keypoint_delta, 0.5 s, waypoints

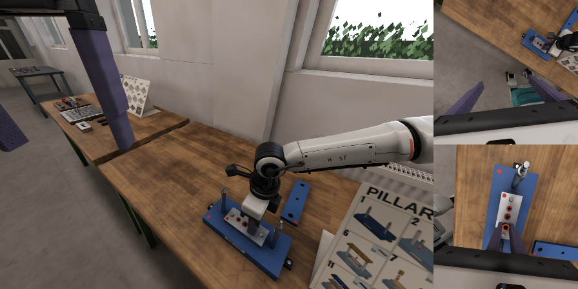R 111 467 258, 0 100 0, 58 0 82, 20. L -183 99 165, 0 100 0, 100 0 2, 128. Base. Camera 528, 0 55 84, 100 0 0

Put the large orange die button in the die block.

R500502500491500488508501512 L500500500 B500500500
